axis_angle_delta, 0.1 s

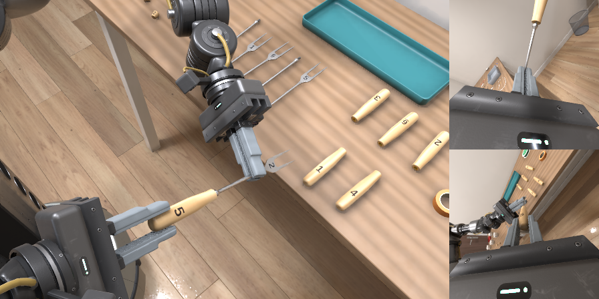R 461 336 225, -13 87 -48, 73 -24 -64, 19. L 434 489 143, 93 -28 -23, -34 -49 -80, 3. Camera 673 309 664, -47 27 -84, 56 82 -5

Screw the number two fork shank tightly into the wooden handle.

right position: 0.1 0.0 0.0; rotation: 0.18 0.58 -0.79 1.0; gripper: 0.0
left position: 0.0 0.0 0.0; rotation: -0.30 -0.51 -0.81 0.4; gripper: 0.0
